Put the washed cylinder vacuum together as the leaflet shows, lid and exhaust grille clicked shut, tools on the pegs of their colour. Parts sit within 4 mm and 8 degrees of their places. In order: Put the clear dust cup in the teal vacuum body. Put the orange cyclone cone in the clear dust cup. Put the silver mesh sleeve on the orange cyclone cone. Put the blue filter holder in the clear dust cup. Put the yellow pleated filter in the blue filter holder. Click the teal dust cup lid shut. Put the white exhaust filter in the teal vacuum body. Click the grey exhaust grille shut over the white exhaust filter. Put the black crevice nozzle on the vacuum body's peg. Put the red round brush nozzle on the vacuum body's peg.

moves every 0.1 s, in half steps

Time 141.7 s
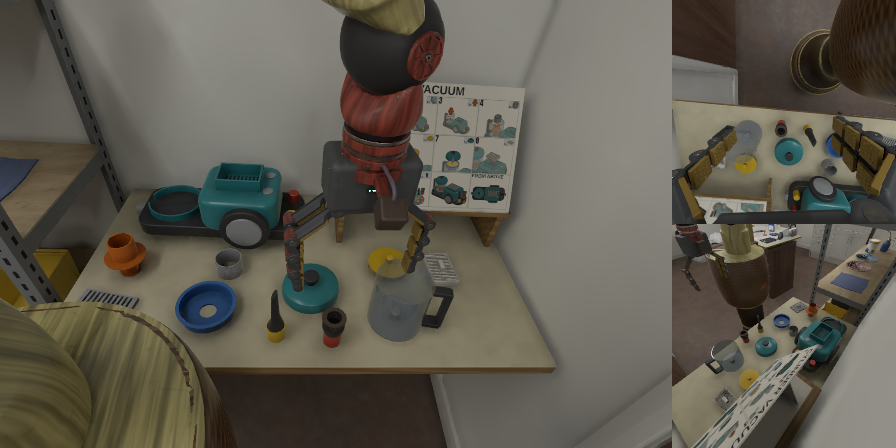C540 R512587333501600500401501484132e456438295

R498498498
R503504504500498500500
R511516514500494500500
R525534532500486500500
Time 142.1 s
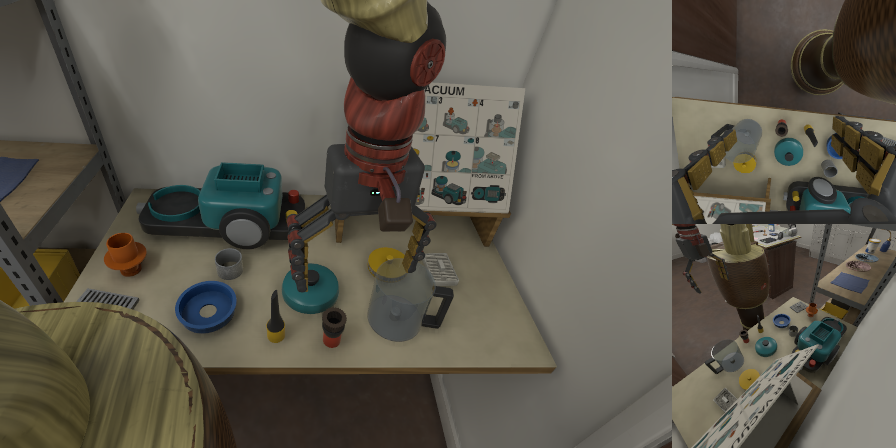C540 R513588334501600500402500482132e458439297

R539550549500480500500
R547562560502476500500
R550566563502474500500
R548566562502474498500
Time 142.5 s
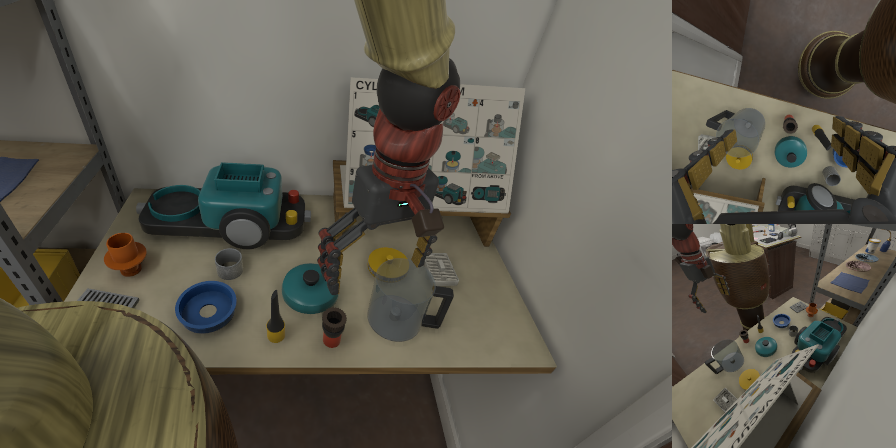C540 R523603348499600499407499464132e473447309

R548564562502474498500
R546564562504474497500
R548564564504474499500
R550566563504474497500
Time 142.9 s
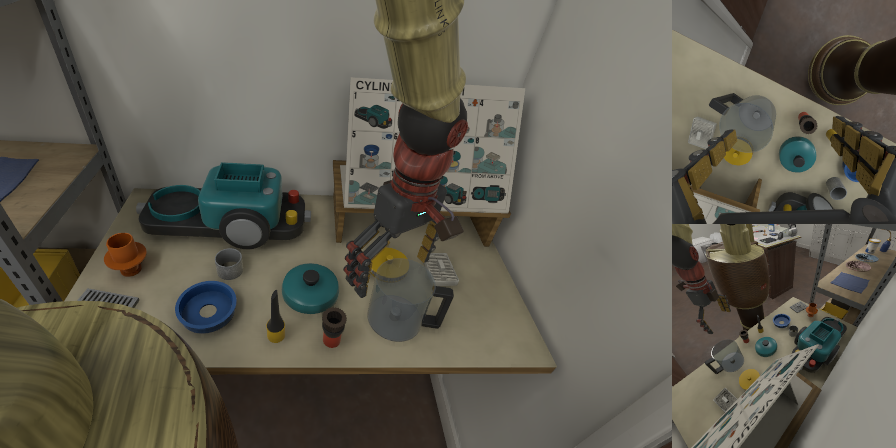C540 R533617361499600499415499447132e486460322

R550566565504474497500
R545560560502476498500
R540552553502478498500
R531540541504482497500
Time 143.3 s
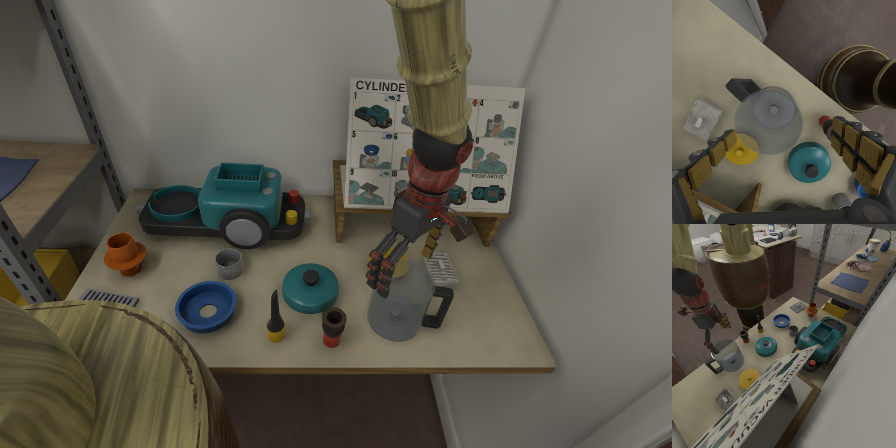C540 R543630374500600499425499434132e495474333

R522528528504488497500
R516514517504492497500
R508508509502496500500
R503502505502498500500
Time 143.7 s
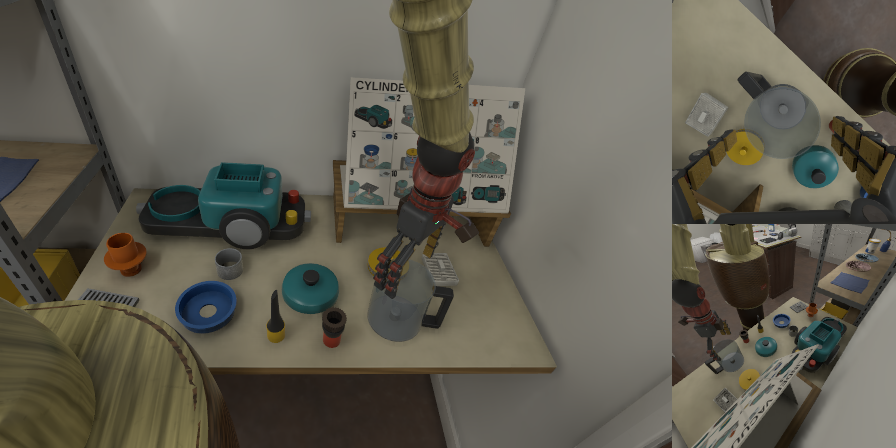C540 R546634377500600500429500430132e498480336

hold
hold
hold
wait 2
R499494496
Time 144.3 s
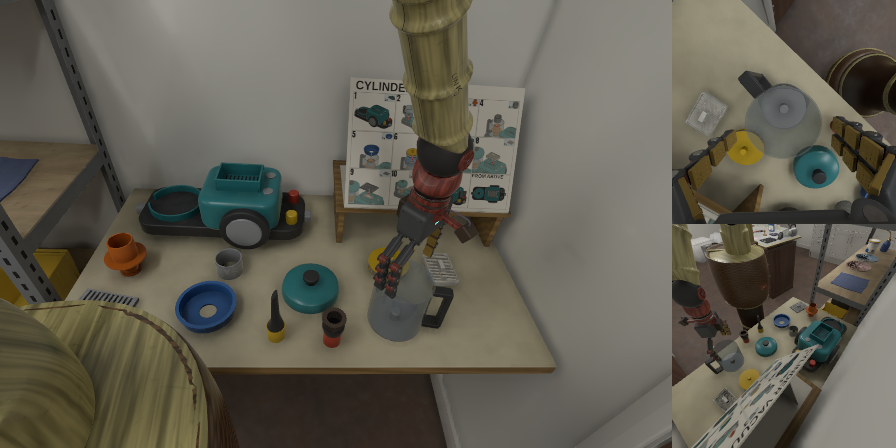C540 R546634377500600501429501430132e498480336

R497492495
hold
hold
hold
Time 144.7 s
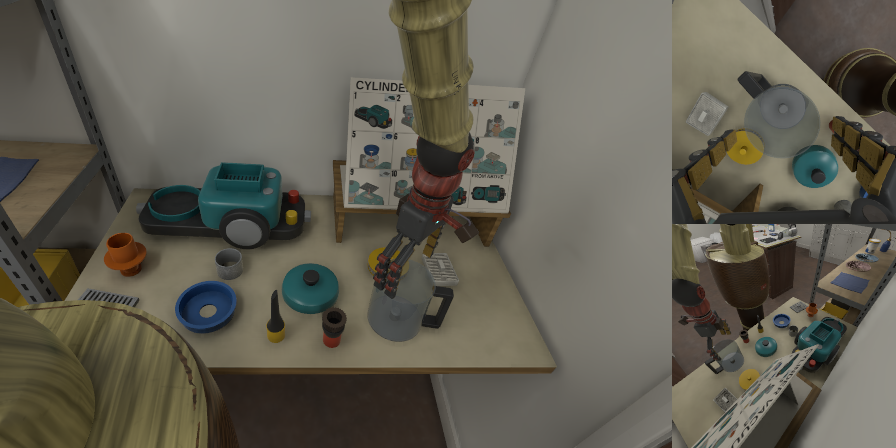C540 R546633377500600501429501430132e498480336

R502510500
R502522500
R500530500
R500526500
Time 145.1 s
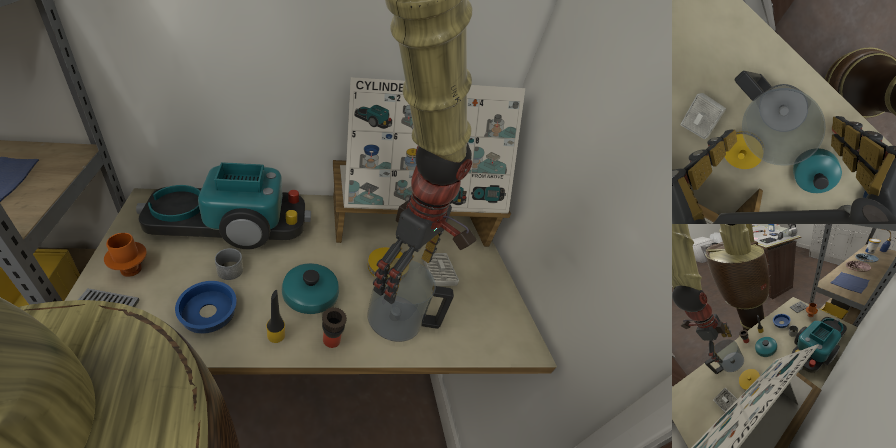C540 R546638378500600500429500430132e500483337

R500526498
R499524496
R497522496
R498520498500500500460
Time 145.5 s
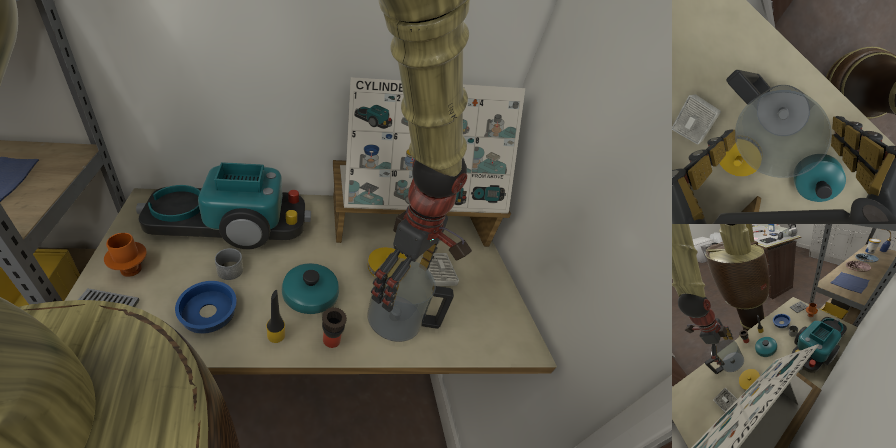C540 R546644377500600500429500430132e501487339

R500514500500500500460
R500508498500500498460
hold
R497498496502500500460
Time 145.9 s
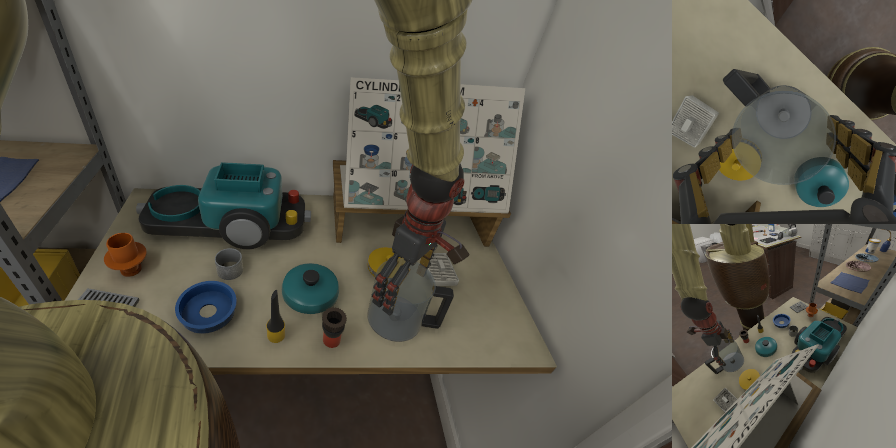C540 R546646377501600500429500430121e502489340

R498496498502500500460
R500496498500500500490
R500496498500500500490
R500496498500500500490
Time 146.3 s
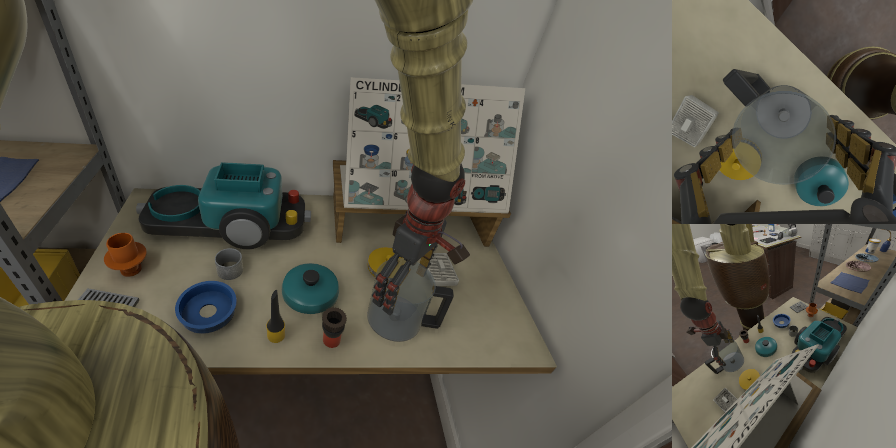C540 R546646377500600500429500430121e502490339

hold
R498496498
hold
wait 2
R498476498
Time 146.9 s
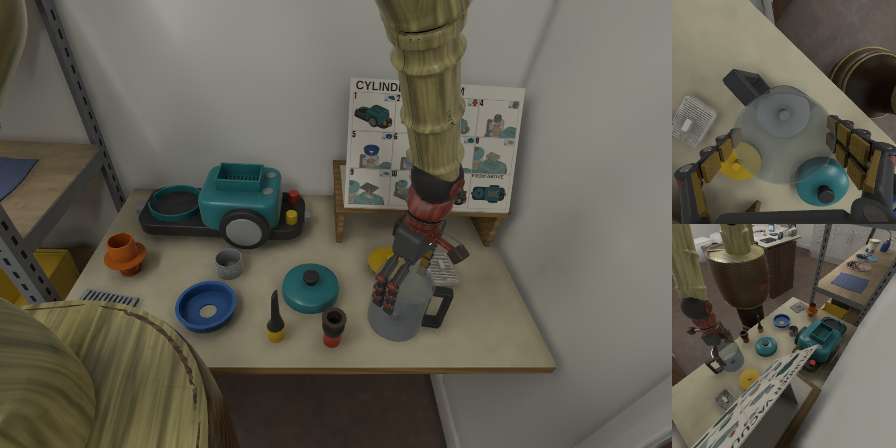C540 R546646377500600500429500430121e502489339

R492454502500502500500
R474440514502516500500
R450440525500530500500
R435450530500538500500
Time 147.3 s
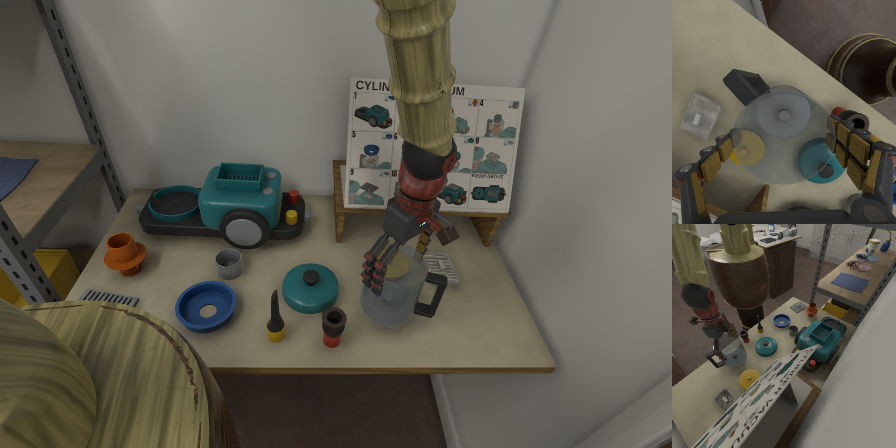C540 R539636381501600500419501441121e496482339

R434458534500540500500
R433464532500540500500
R435464532498538500500
R435464532500538500500
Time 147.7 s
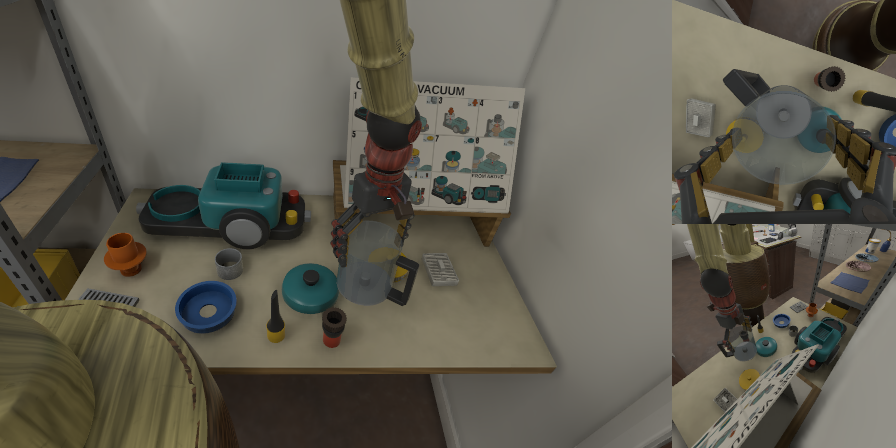C540 R526629388501600500406501466121e487475341

R433464532500540502500
R433462532500540502500
R433464530500538500500
R435464532500538500500
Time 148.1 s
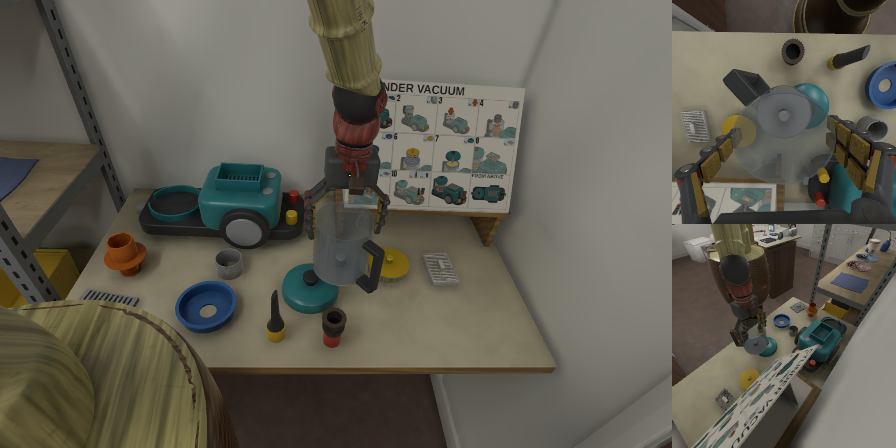C540 R512622396501600500400501495121e477470343

R433464532500538500500
R435462532500540502500
R435464532500540500500
R436462534500540500500
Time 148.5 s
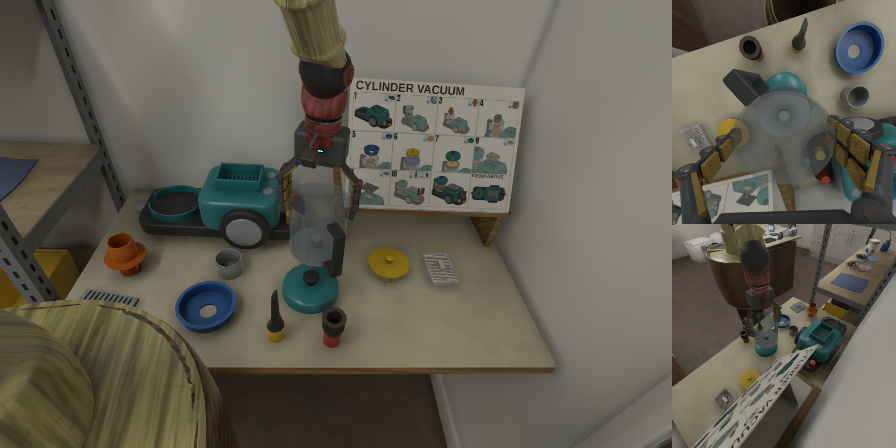C540 R499616403501600500403501524121e468465344

R433464532500538500500
R433464532500538502500
R433464532500538502500
R436462534500540500500
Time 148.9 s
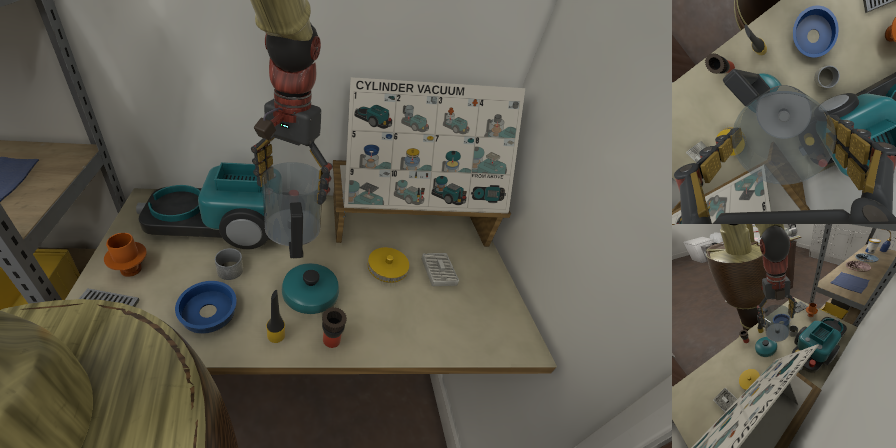C540 R485609410501600499414501550121e460462345

R435462532500540500500
R433464532500538500500
R433464532500538502500
R433464532500538502500
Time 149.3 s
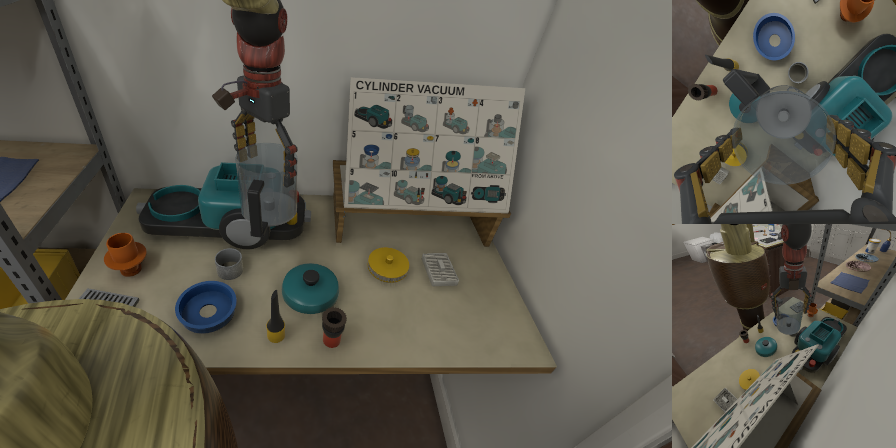C540 R473603417501600499429501570121e452459346

R435464532500540500500
R433464532500540500500
R433464530500538500500
R433462532502538500500
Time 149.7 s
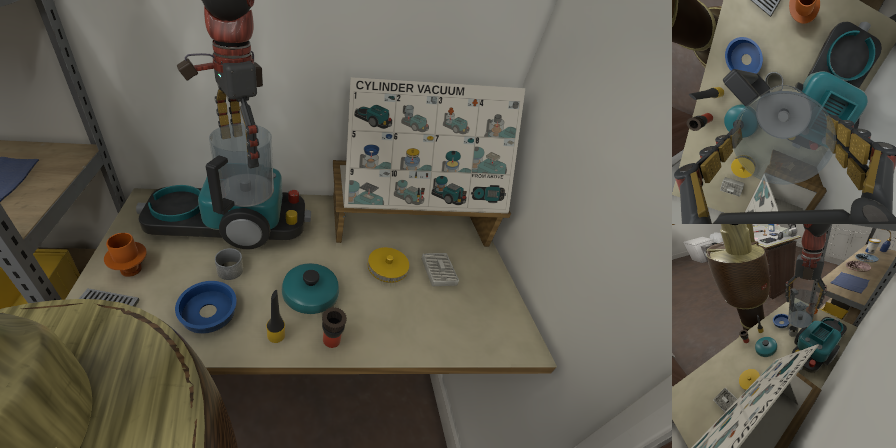C540 R460597424501600499452501588121e445458347

R435464532500540500500
R435464532500540502500
R435466532500538502500
R433462532500538500500
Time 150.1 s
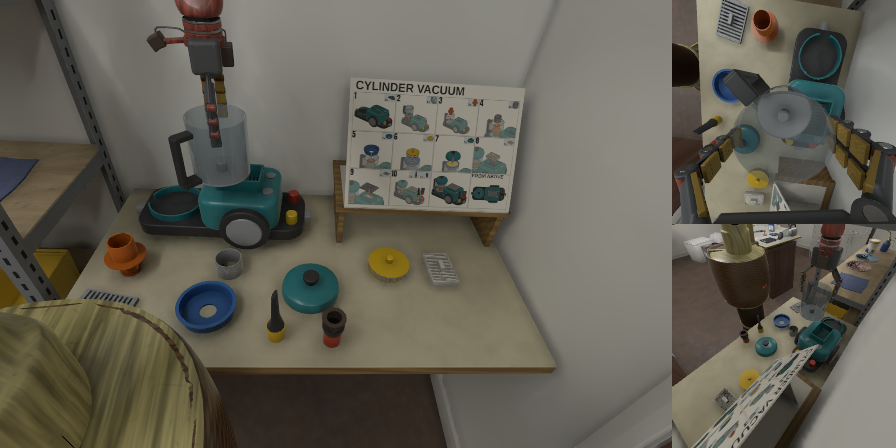C540 R446590432500600499479501598121e439457348

R433464530500538500500
R433464532500540502500
R435466532500540502500
R437468531500540500500
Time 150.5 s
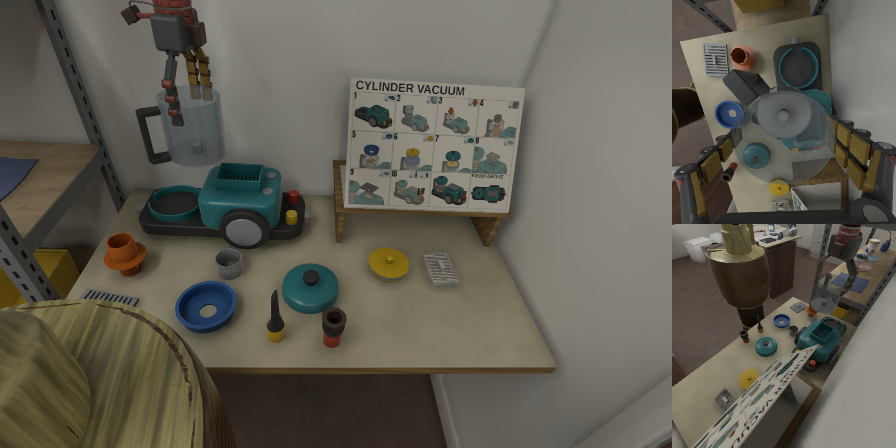C540 R431583440500600499512501599121e433457351

R436472534502538500500
R435482532502538502500
R435490532500538502500
R437508531500540500500
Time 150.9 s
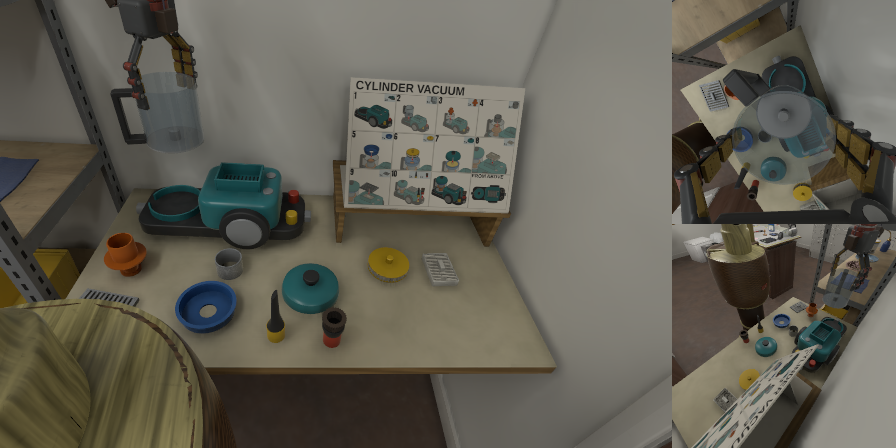C540 R417580447500600499540501592121e427460354

R439530531500538500500
R448564525500532502500
R459588521502524502500
R478606511502514502500
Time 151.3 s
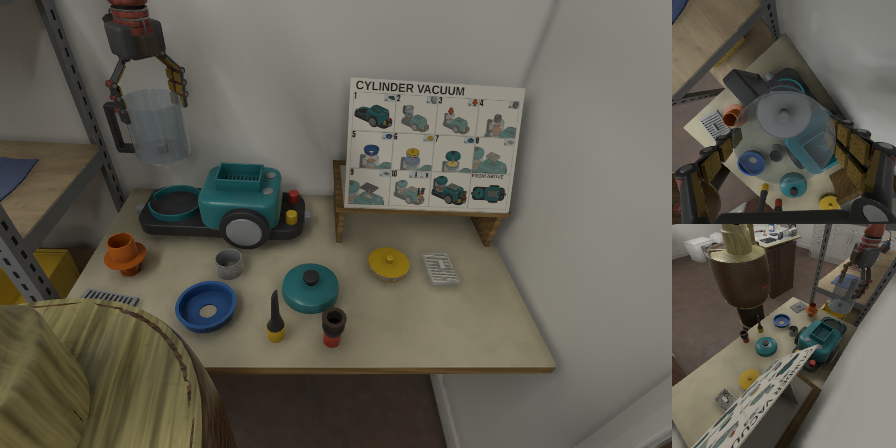C540 R408593452500600499557501582120e421470363

R493610504502506502500
R501606496
R505594495
R504570497
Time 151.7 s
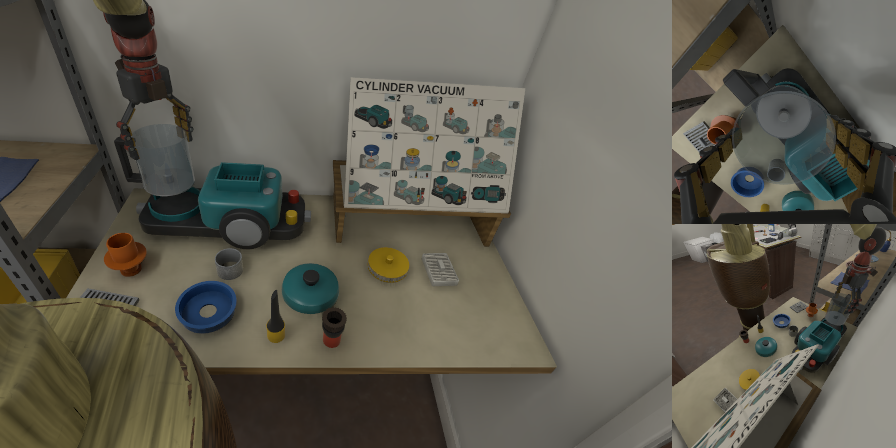C540 R406617453500600499560501580121e419482370

R503550495
R504526497
R504512497
hold
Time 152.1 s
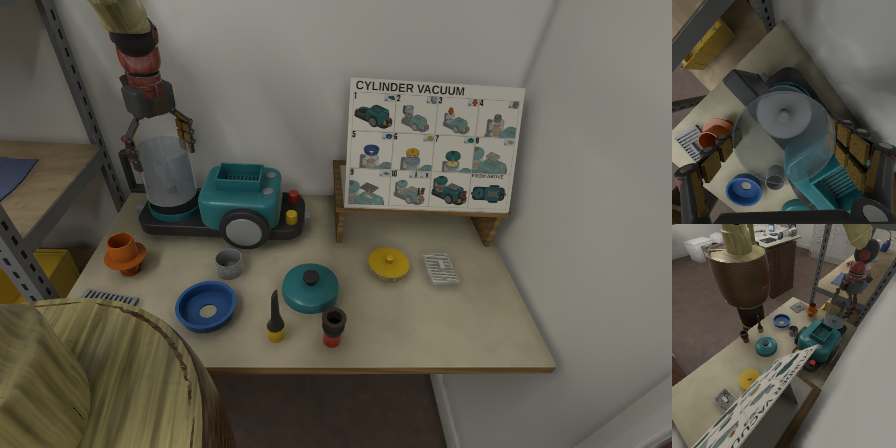C540 R406623453500600500559501580121e419487372

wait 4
R504496497
R506496499
hold
hold
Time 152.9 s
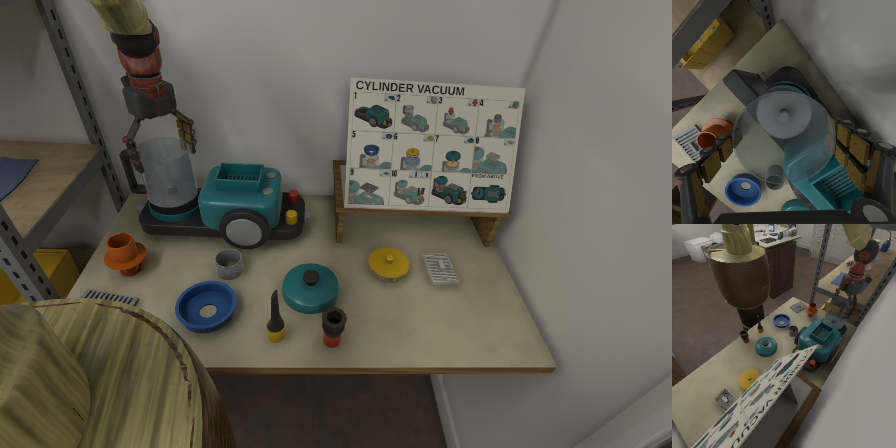C540 R407623453500600499559501580121e419487372

hold
R502502500500502500500
R502512502502502500500
R502518502
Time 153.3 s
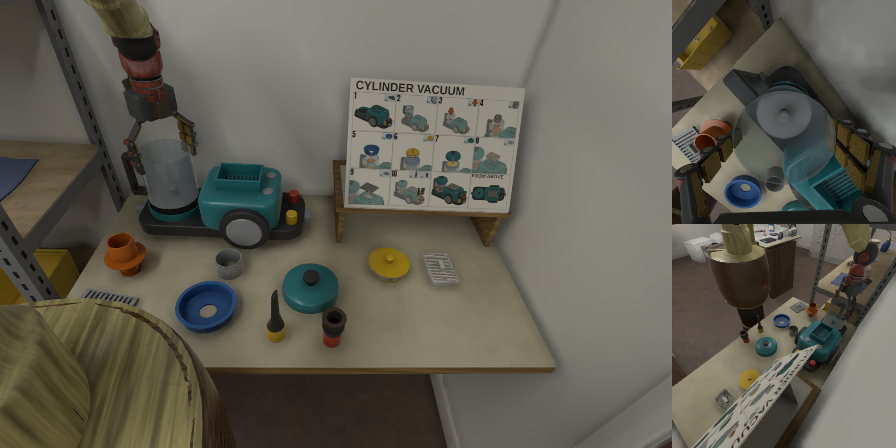C540 R407626453500600500560500580120e419488373

R502518500502500500500
R502516500
R504518497
R504520497
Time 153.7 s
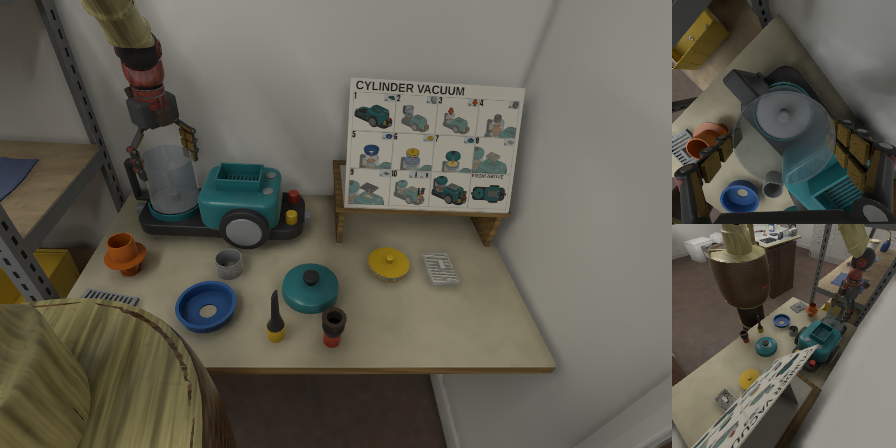C540 R407630454500600500560499580121e419491374

R503520495
R502514498
R502506498
R502500498
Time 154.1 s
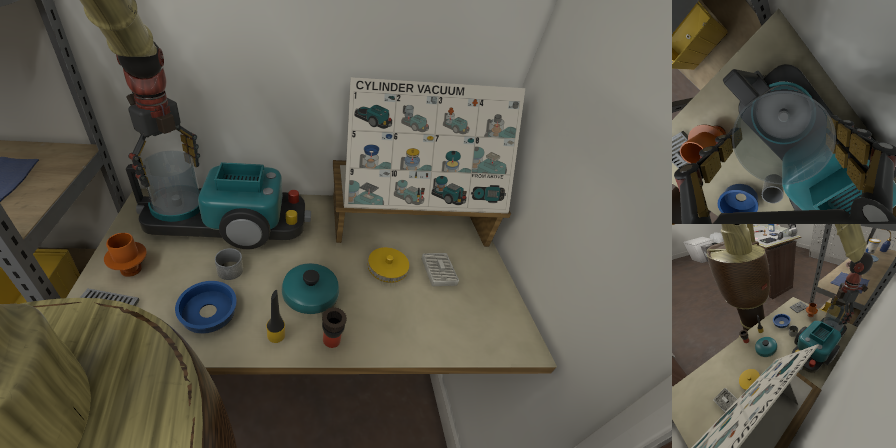C540 R407634454500600500560499580121e419494375

hold
hold
R502498498500500500512
hold
hold
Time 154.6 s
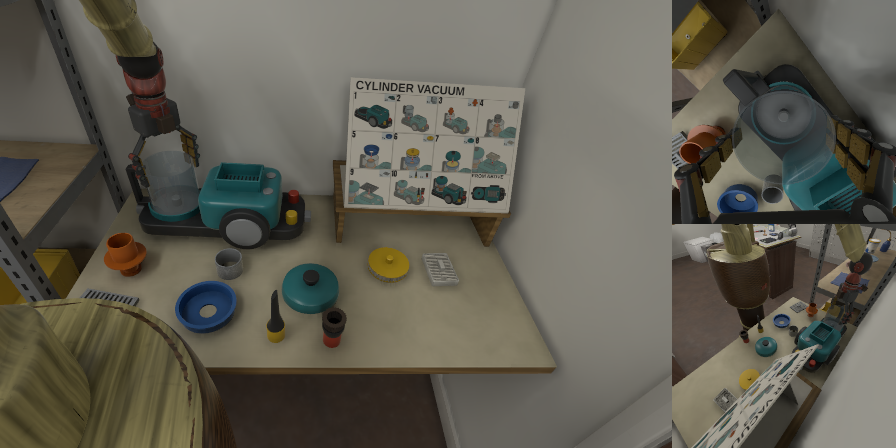C540 R407634454501600501560499580121e418494375

hold
hold
hold
R502486498
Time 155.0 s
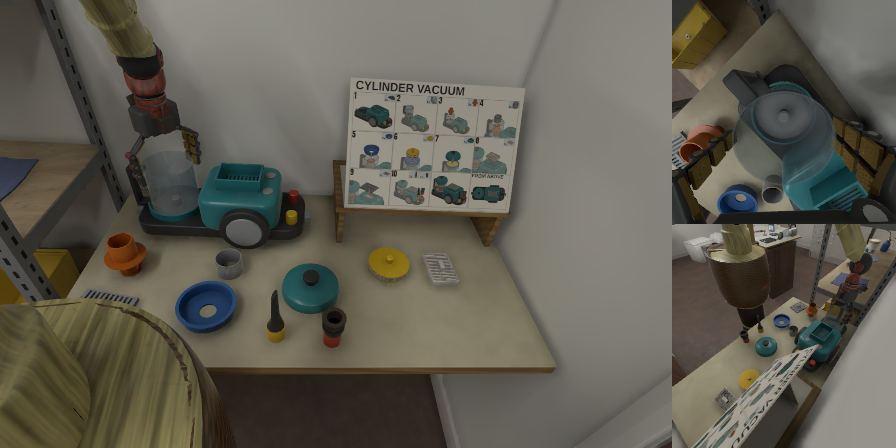C540 R407634454501600501560499580132e418494375

R502466498
R502436498500502500489
R501406496
R495404475498504500478
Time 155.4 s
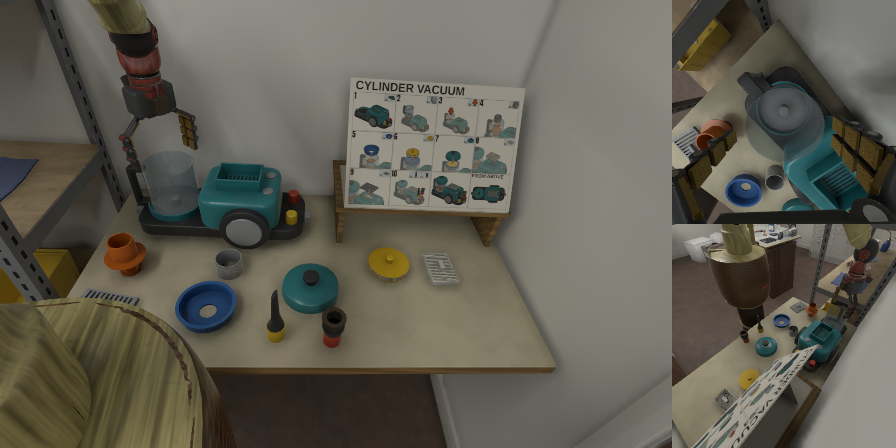C540 R407620453501600501561499579131e419486372

R483428438498508500500
R472466406498514500469
R467492392498516500500
R467508390498516500472
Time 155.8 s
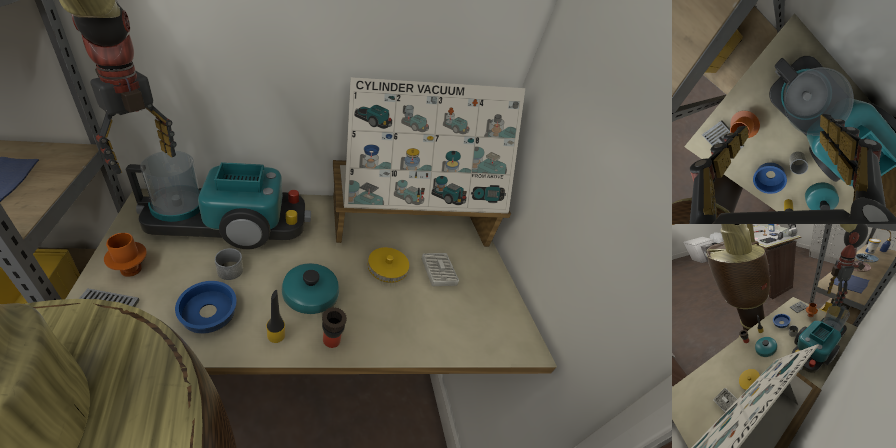C540 R402614437500600501567499574106e417473361

R469520392498516500500
R470532396498516500479
R473546401498516500500
R479560417498514502500
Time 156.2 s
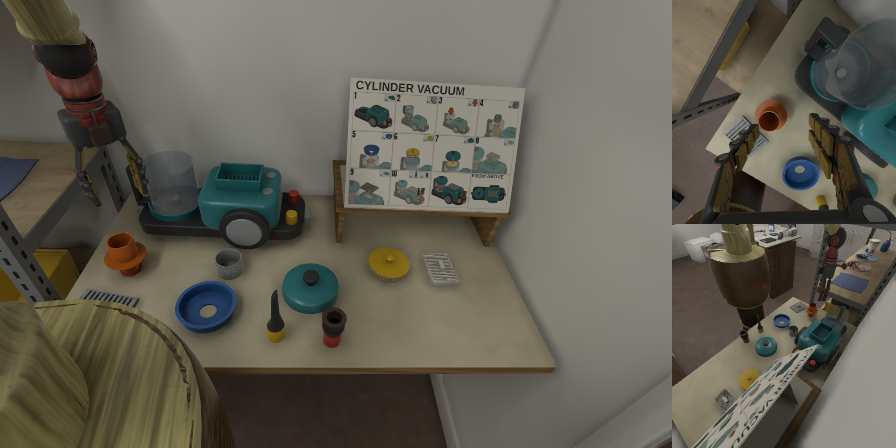C540 R394623414500600500576499564076e412469353

R485570436498510502500
R491566459498506500500
R496552478
R498534492
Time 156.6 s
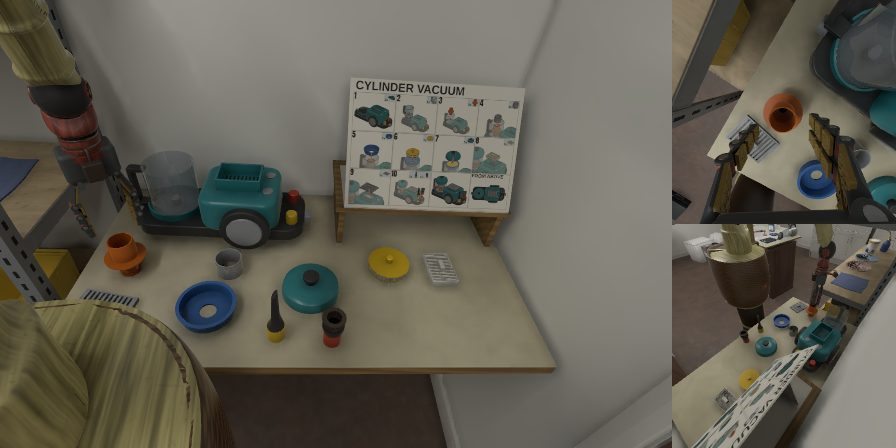C540 R392635407500600500579500562076e408475356

R501520496
R503508495500500502500
hold
hold
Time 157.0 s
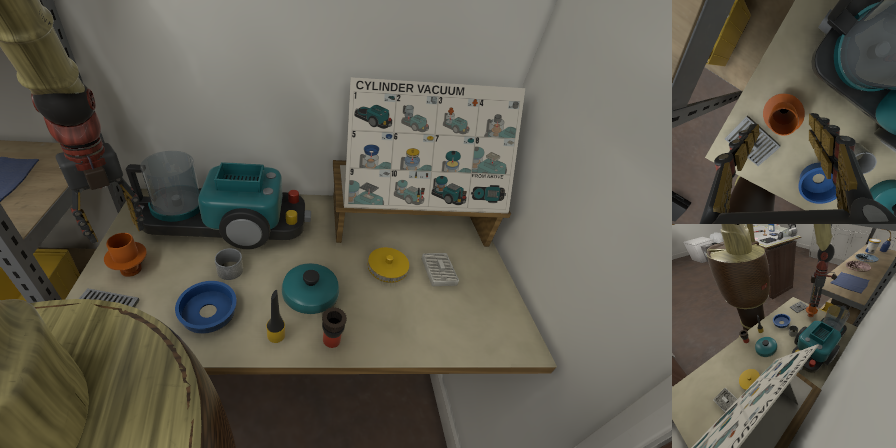C540 R392638406500600500579501562076e408477357

hold
hold
R502508500
R500522498
R502534498
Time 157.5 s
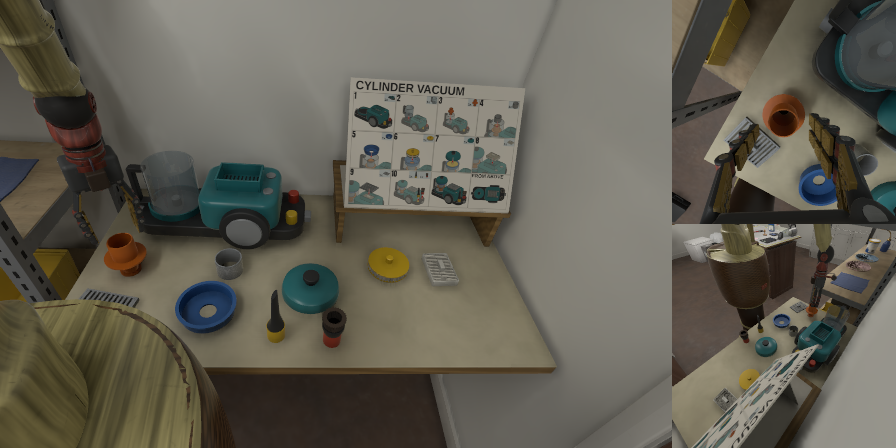C540 R392640406500600499579501562076e408479358

R502536498500500500460
R502530500500502500460
R502522498500502500460
R502512498
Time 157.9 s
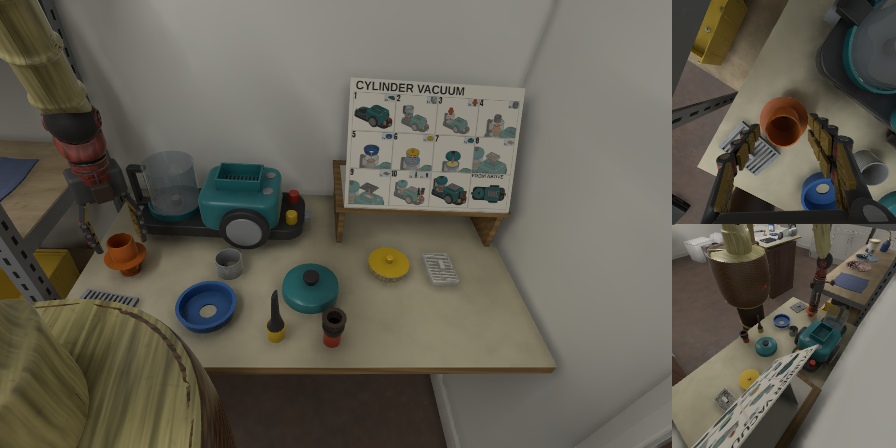C540 R391647407500600499579501561070e407485361

R503506495502500500460
R502502498502500500460
R502498500500498502460
R502498500500498502490
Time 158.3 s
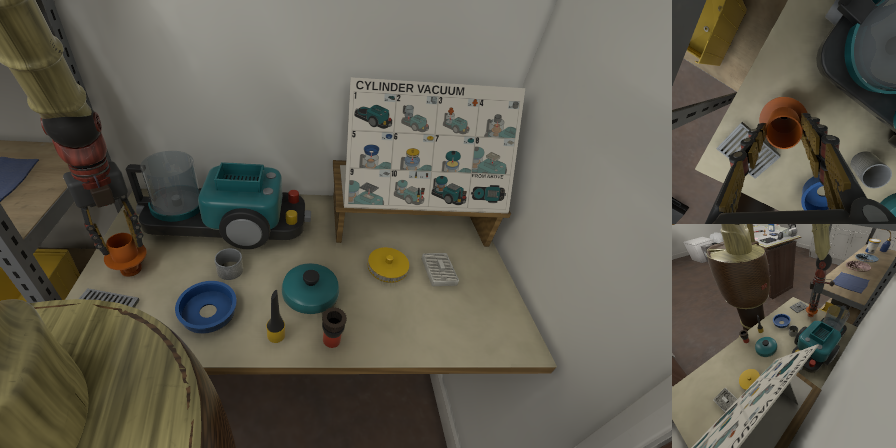C540 R391648406500600500579501561053e406485361

R504498499500500500490
R502498498500500500490
hold
hold
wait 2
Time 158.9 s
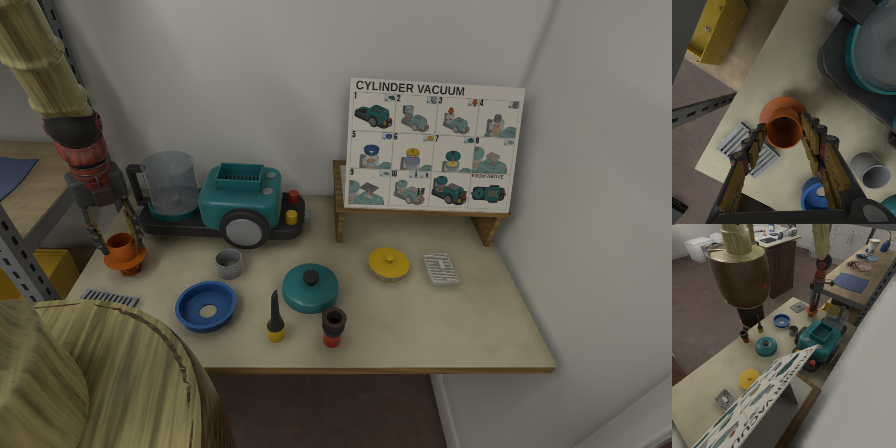C540 R391648406500600500579501562052e406485361

R502478498
R502452498
R502418502
R504394501
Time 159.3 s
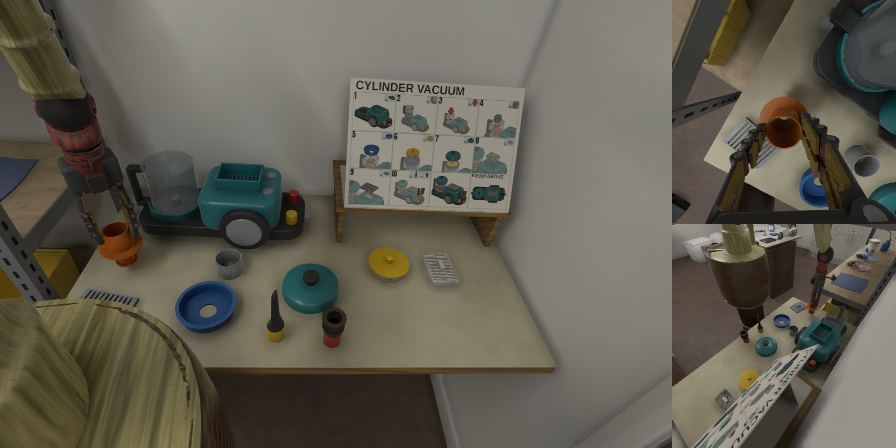C540 R391640406499600500579501562052e408479358

R507382513500502500500
R509382523
R514390536498502500500
R516396550498504500500
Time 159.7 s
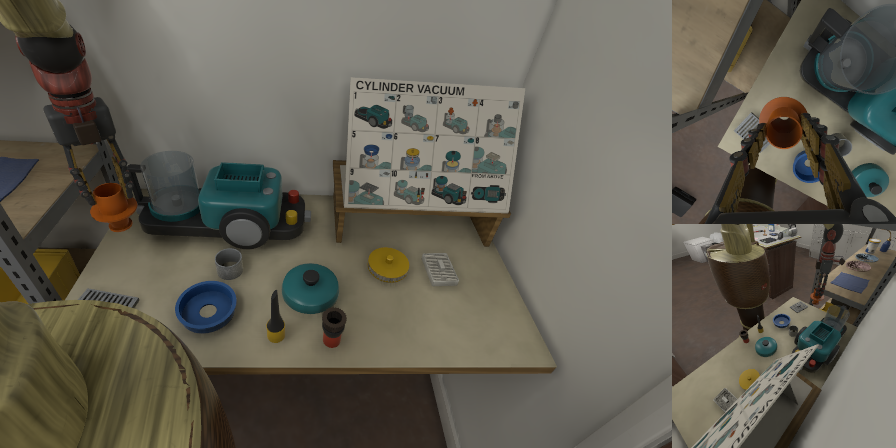C540 R393617410499600500580500561052e412464349

R522404565498506498500
R526412576500506498500
R530426586500506500500
R533438591500506500500
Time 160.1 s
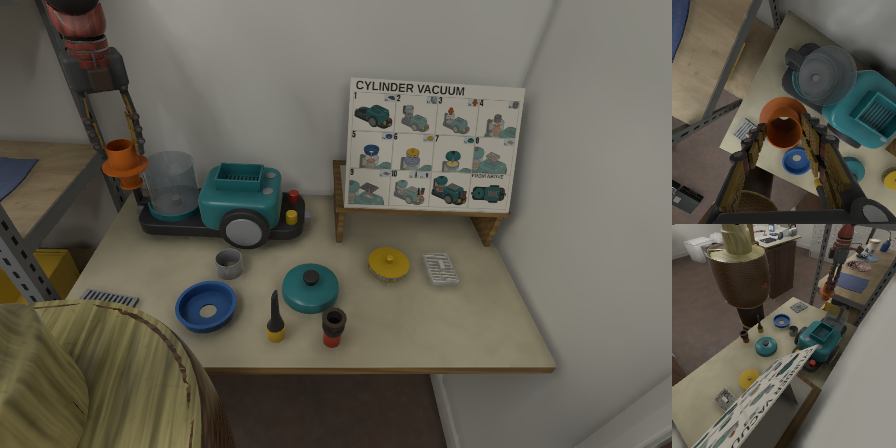C540 R399598428499600499582501557052e417460349

R535452599500508500500
R535464601502508500500
R534486593502508500500
R529506580502506500500
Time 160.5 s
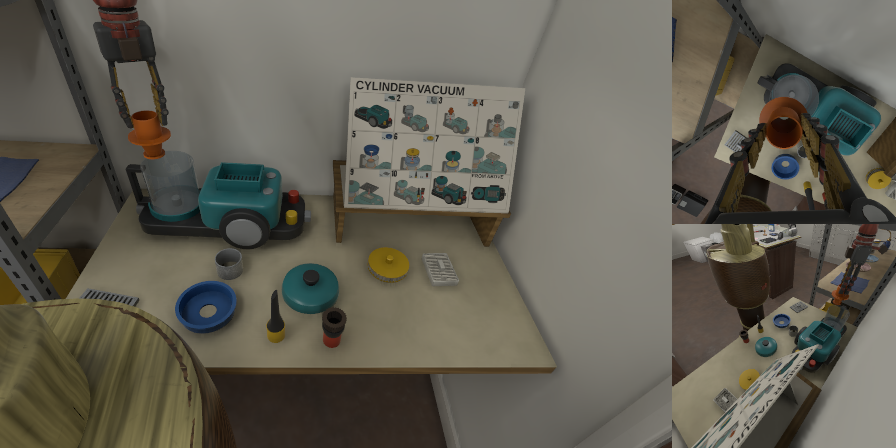C540 R405592446500600499585501552052e420467359

R521524551502504500500
R511530524
R503524505
R502512498
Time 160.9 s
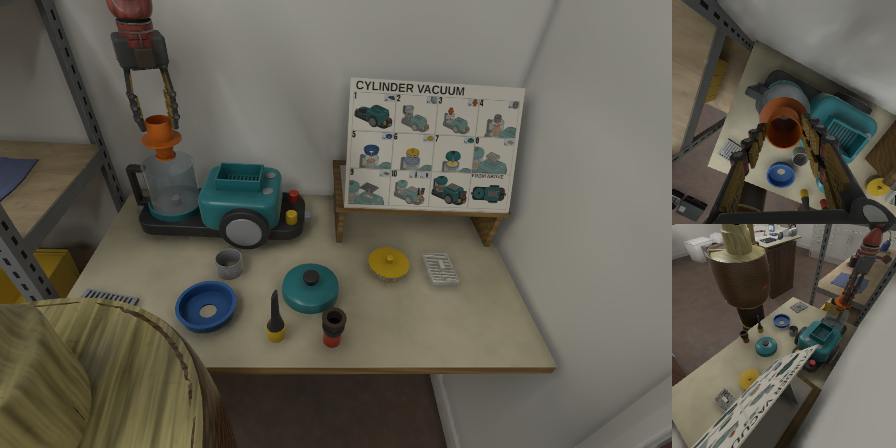C540 R407599454500600499586501551052e421473365

R502504498
hold
hold
hold
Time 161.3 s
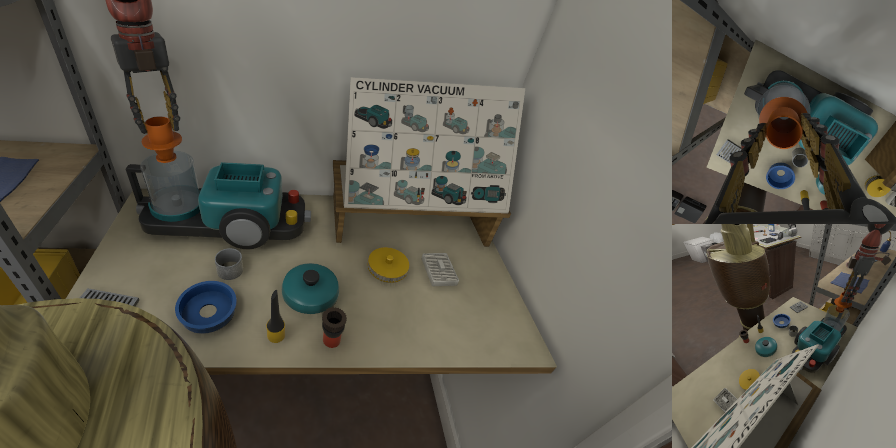C540 R407599454500600499586500551052e421474365

R502512498
R501528496
R499548496
R500556498
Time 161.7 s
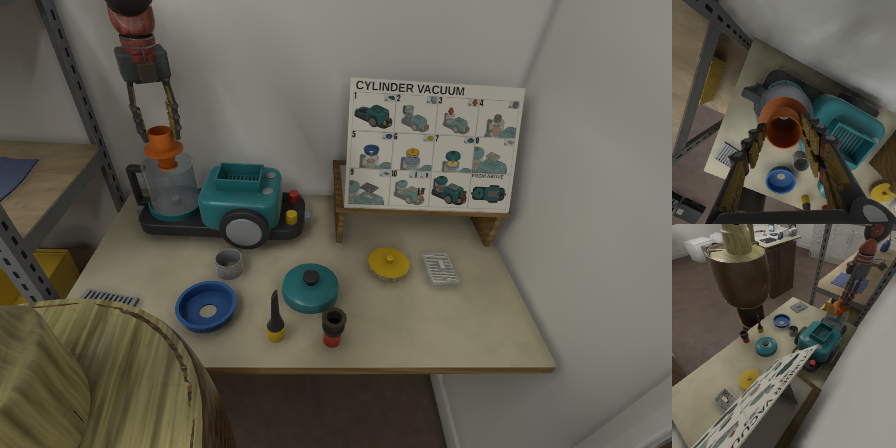C540 R407605454500600499586501551052e420477367

R502566498
R502566498502502502500
R503568495
R503564495
